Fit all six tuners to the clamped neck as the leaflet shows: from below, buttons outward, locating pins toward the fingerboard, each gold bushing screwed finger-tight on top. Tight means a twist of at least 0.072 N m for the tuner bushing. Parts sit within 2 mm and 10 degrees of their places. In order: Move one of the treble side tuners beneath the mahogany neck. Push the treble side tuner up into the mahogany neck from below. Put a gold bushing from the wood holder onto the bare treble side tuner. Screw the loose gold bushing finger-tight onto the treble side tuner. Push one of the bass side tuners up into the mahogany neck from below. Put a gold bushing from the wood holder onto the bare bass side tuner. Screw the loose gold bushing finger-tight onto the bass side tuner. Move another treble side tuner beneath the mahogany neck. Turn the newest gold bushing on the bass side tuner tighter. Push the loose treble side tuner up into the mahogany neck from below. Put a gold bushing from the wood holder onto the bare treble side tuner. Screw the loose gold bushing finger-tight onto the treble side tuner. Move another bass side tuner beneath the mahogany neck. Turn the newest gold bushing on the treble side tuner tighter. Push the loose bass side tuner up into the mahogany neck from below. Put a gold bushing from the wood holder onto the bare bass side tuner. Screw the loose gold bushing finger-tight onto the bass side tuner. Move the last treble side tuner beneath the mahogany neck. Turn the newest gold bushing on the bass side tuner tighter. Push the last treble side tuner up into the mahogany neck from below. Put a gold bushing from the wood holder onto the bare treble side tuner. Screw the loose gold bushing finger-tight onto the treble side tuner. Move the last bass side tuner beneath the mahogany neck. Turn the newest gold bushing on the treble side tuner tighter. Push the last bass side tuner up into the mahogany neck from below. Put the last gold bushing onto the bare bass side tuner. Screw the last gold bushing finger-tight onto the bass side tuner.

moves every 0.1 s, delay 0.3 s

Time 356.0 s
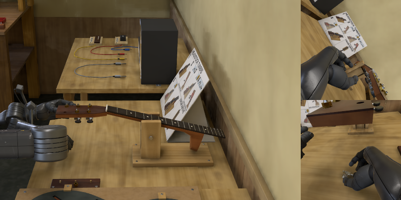C523 R418704623506572569600500492020t515522625i515572626m506544574r490541566l479539560e429650528 L423677646579487440440500420013t515473624i515433626m507456574r490460566l479461560e307728670

hold
hold
R500502500
R500504502e501512498
R499508504e501518500
R499510505e501519501
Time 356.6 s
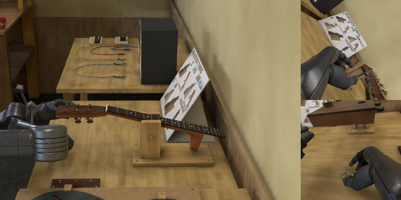C523 R418704623506572569600500492020t515522625i515572626m506544574r490541566l479539560e429650528 L423677646579487440440500420013t515473624i515433626m507456574r490460566l479461560e307728670

R499512505e500519503
R500511506e500519502
R500510505500499500500e499519501
R500507504t500504500i500497500e499515500
Rt500506500i500494500e499509499
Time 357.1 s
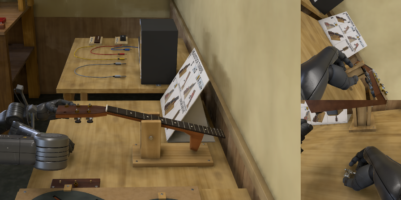C523 R418709626506572569600500492020t515522625i515572626m506544574r490541566l479539560e429657529 L423677646579487440440500420013t515473624i515433626m507456574r490460566l479461560e307728670

Rt500506500
Rt499506500i500494500
Rt499505500i500494500
Rt499503499i500497499
Rt500508497i501492497m500500499r500500499l500500499
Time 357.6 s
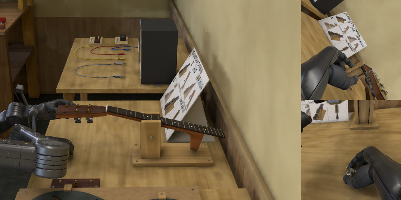C523 R419712627505572569600500493012t516528625i515567626m506544574r490541566l479539560e429663530 L423677646579487440440500420013t515473624i515433626m507456574r490460566l479461560e307728670

Rt501513496i502488496m500500497r500500497l500500497
Rt500509498i501493498l501500497
Rt499506499i500494499m500500497r500500497
R499499499500501500500m500500497r500500497l501501498e499509498
Rm500500497l500500498e498513497
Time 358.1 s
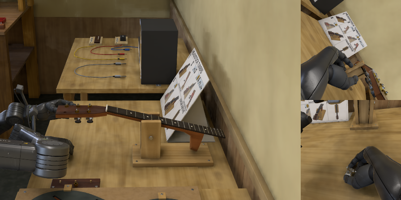C523 R419712627505572569600500493010t516529624i516564625m506544572r490541564l479539558e429663529 L423677646579487440440500420013t515473624i515433626m507456574r490460566l479461560e307728670

R499500499500500500500t500506498m500500497r500500497l500500498
Rt500508498i501492498m500500497l500500498e498510496
Rt500507498i501493498m500500497r500501498l500501498e498512496
Rt500509498i501491498m500500497r500501498
R500499499t501510497i502490497l500501498e498511497
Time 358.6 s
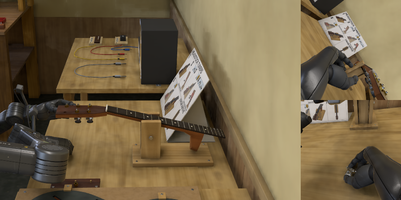C523 R419712627505572569600500493010t515529624i515565626m506544567r490540560l479540554e428667528 L423677646579487440440500420013t515473624i515433626m507456574r490460566l479461560e307728670

R500497499t501512497i502489497m500501498r500501498
R500494499t500510497i501491497l500501499 Le501500501
Rt500506498i501494498r499501499 Le500494513
Rm500500501 Le500486526
Rt500506499r500500501l500500501 Le501480535
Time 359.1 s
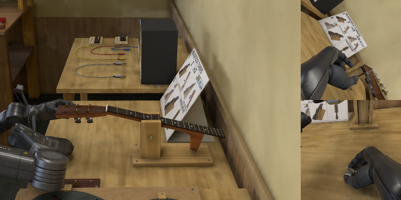C523 R419711627505572569600500492010t516529624i515564625m506545564r490542557l478541551e427671527 L423677646579487440440500420013t515473624i515433626m507456574r490460566l479461560e307728670

R499499499 Le503477536
Le504475535
Le506473535
Le507471534
R500498499 Le509469532
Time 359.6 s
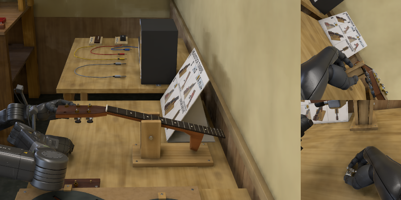C523 R419711627505572569600500493011t515529624i516564625m506545564r490542558l478542552e427671527 L423677646579487440440500420013t515473624i515433626m507456574r490460566l479461560e307722682

R503491494501501500500 L500503496500499499500e508479520
R508483487 L500510492500498499500e505497502
R515474477501503500500 L500517480499495499500e506522478
R522467469500503500500 L499519466499492499500e508539457
R527463462500504500500t501507498i500494499m500500501l501499501 L500516450498489498500e516551435
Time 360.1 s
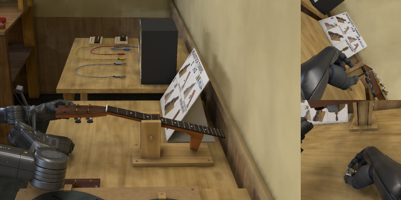C523 R420708625506572569600500492011t515529624i516564625m506545564r490542558l478542552e428669524 L423679645580486442441501419013t515473624i515433626m507456574r490460566l479461560e311709696

R530461459500505500500 L501509438498487497500e522552416
R531460458500505500500 L508500430498485496500e532546402
R531459460500505500500 L515492430498483495500e538531399
R529459465500505500500 L520487435498484495500e541515407
R524464471500504500500 L521486445498486496500e541501428
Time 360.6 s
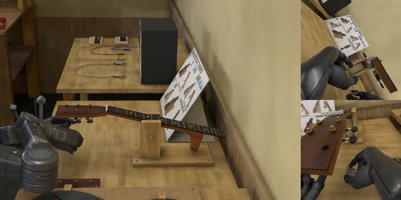C523 R432693610510572569599500485011t515529624i515565626m507545565r490542558l479541553e426659508 L424685626587482455454500411014t515473624i515433626m507456574r490460566l479461560e316726674

R517471480499503499500 L519488460499490497500e540493457
R511480488499502499500 L514491474499493497500e535490480
R505489495 L507495488e522493494
R502495499500501500500
R499498500
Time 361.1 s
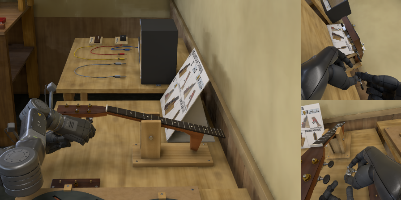C523 R444677595515572568598500479010t515530624i515565626m507545565r490542558l479541553e419649491 L434680599594475477476500403014t515473624i515433626m507456574r490460566l479461560e336733635

hold
hold
hold
hold
R499499502 L499499502
L499500503
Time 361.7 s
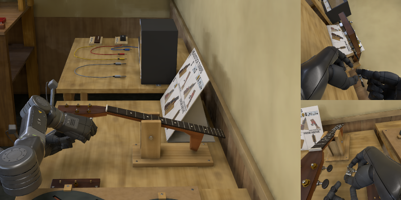C523 R445675594516572568597500478010t515530624i515565626m507545565r490542558l479541553e419648490 L435679598594474479478500402014t515473624i515433626m507456574r490460566l479461560e341731634

hold
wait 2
L501498499e506498501
L504497499501499500500e511496503
L508496498e516494504
Rt501505499 L510495497502499501500e517493503
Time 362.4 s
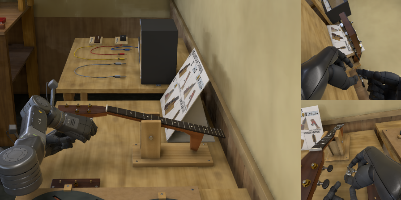C523 R446675595516572568597500478010t515530624i515565626m507545565r490542558l479541553e419648490 L435680598594474479478500402014t515473624i515433626m507456574r490460566l479461560e341731634

L511495496e518492502
R498499501 L511494497502499501500e517492502
L509496498e515492503
L506497499501500501500e513493503
L503498500e508496503
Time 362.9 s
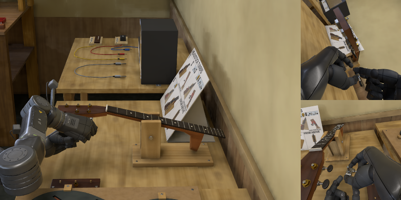C523 R446675595516572568597500478011t516529624i515565626m507545565r490542558l479541553e419648490 L439678597595475479479502402014t515473624i515433626m507456574r490460566l479461560e348729636

hold
hold
Lt500497500i500505499
Lt500495500i501507500
hold
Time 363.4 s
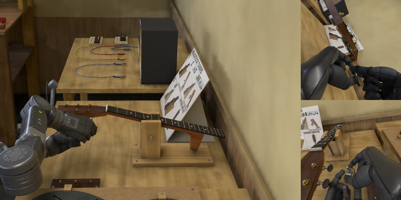C523 R445675595516572568597500478011t515529624i515565626m507545565r490542558l479541553e419648490 L443677596595476479479503402013t515473624i515433626m507456574r490460566l479461560e353726637

Lt500496500i501505500
Lt500496500i500500499
Lt500497499i500506498l500500499
Lt501490497i502513496m500500498r500500498l500500498
Lt501484494i503520493m500500497r500500497l501500497
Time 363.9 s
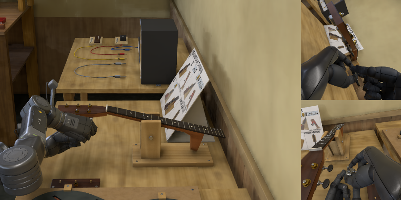C523 R445675595516572568597500478011t516529624i515565626m507545565r490542558l479541553e419648490 L443677596595476479479503402007t515469625i516438626m507456574r490460566l479461560e353726637

Lt501482494i503520493m500500497r500500497
Lm500500497r500500497l501499497e504498502
Lm500500497r500500497e506496505
Lm500500497r500500497l500500498e508495506
Lm500500497r500500497l500500498e508495506
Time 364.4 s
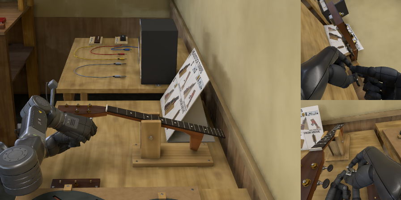C523 R445675595516572568597500478011t515529624i515565626m507545565r490542558l479541553e419648490 L443677596595476479479503402004t515468624i516440625m507456572r490460564l479461557e353726637

Le508495506
Rt501504499i501494498 Lm500500497r500499497l500499498e508494506
Rt500501500i500498500 Le508494506
Rt500499500i500501500 Lm500500497l500499498
Rt500499500i500501500 Lr499499499e505497503
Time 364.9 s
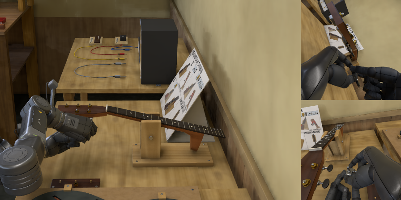C523 R445675595516572568597500478011t515529624i515565626m507545565r490542558l479541553e419648490 L443677596595476479479503402004t515468624i516440626m507456567r490460559l479460554e357724641

Rt500498500i500502500
Rt500497500i500502500 Lm500499499r500499499l500499499
Rt500495500i500505500m500500501r500500501l500500501
Rm500500502r500499504l500498503
R499499500i500502500m500498505r500499504l501498503
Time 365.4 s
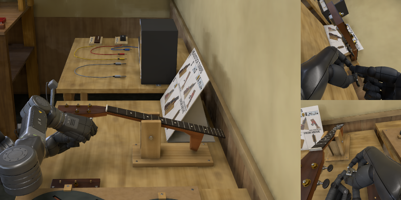C523 R445675595516572568597500478013t515527624i515567626m507545565r490542558l479541553e419648490 L443677596595476479479503402005t515468624i516441626m507456564r490458557l478459551e359722642

R499497499m500499507r500500504l501498503
R498494497r500500503l500500502
R497488495m500500502l500500502
R496483492m500500502r500500502
R496478489l500500502
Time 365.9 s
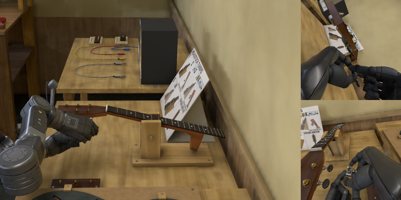C523 R445675595516572568597500478020t515523624i515572626m507543570r490541562l479539556e419648490 L443677596595476479479503402005t515468624i516441626m507455563r490458556l478458551e359722642

R496475488r500499501
R496476488r500499501
R496481491
R497489495
R498495499
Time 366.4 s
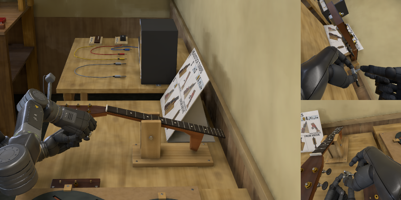C523 R444667590516572568597500478020t515523624i515572626m507543574r490541565l479539559e416645486 L443677596595476479479503402005t515468624i516441626m507455563r490458556l478458551e359722642

hold
hold
Rt500498500i500502500
Rt500491501i500510501
Rt500480502i500522501
Rt500474500i500527498
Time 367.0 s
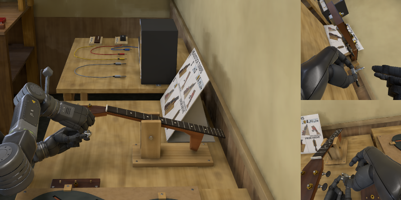C523 R444662587516572568597500478020t515523624i515572626m507543574r490540566l478539560e414643483 L443678596595476479479503402005t515468624i516441626m507455563r490458556l478458551e359722642

Rt500475497i500522496
hold
Ri500505499
hold
hold
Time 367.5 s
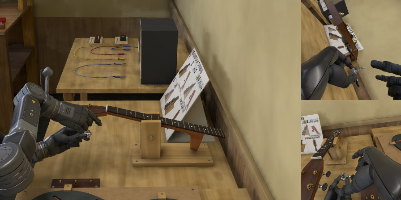C523 R444662587516572568597500478066t515492624i515603624m507543574r490540566l478539560e414643483 L443677596595476479479503402005t515468624i516441626m507455563r490458556l478458551e359722642

hold
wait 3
R499500500499496500500t500510502i500495502 L494501502500499500500
R499502499498492500500t500516502i500490502e493501490 L488504505499497500500t503482493i503518493r499499500
R500506497497485500500t500515498i500489501 L479509511499495500500
R500508496495479500500t500511493i500488497 L472511517499493499500
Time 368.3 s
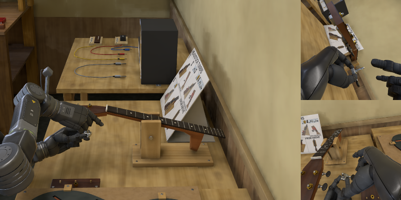C523 R444662587515572568598500478071t515488623i515606624m507543574r490540566l478539560e414643483 L443677596595476479479503402005t515468624i516441626m507455563r490458556l478458551e359722642

R500513496493472501500t500510486i500489491 L467512525498491500500e479512510
R500513496492468500500t501510485i501488484 L465509530497489500500e479511511
R500514496492466498500t501511489i501489486 L468503532498489500500e482508511
R500513496493466497500t501512495i501490492 L473498529498490500500e485505509
R499514496493466496500t501510499i501490498 L481494522499492500500
